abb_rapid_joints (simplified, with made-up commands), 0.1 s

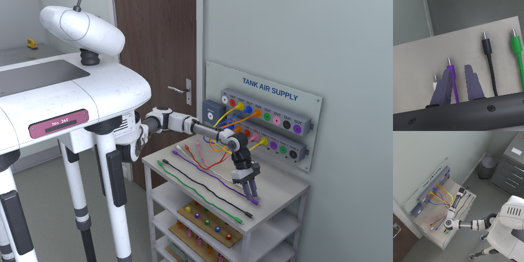R joints -38 80 95 118 -83 -67 10, 639 -247 46, 1 -40 -92, -100 -1 -1, 22. Torso joints 659. Base. Camera -256 -932 924, 59 66 -47, 75 -66 0
MoveAbsJ [-38.1,80.2,94.7,117.7,-82.8,-67.0,10.2], v10, fine, tool0;
g_MoveTo 22.0;
Set_torso [658.7];
Set_base [0.0,0.0,0.0];

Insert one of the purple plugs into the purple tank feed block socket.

MoveAbsJ [-37.5,79.8,94.3,114.9,-83.5,-67.1,12.5], v150, fine, tool0;
Set_base [-0.1,0.0,0.0];
